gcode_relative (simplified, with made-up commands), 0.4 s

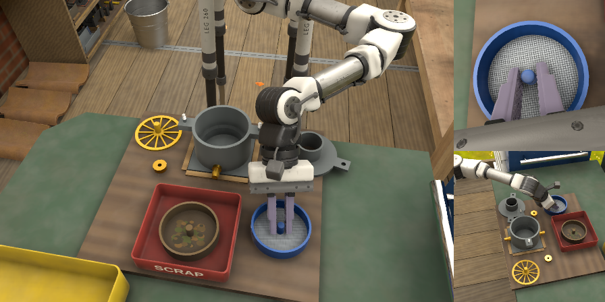R 853 62 36, 60 6 -79, 10 -100 0, 17. Camera 1198 7 665, -64 -7 -77, -7 100 -3

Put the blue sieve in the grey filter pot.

G91 G1 X0.2 Y0.2 Z8.8 A0.0 B0.0 C0.0 S7.7
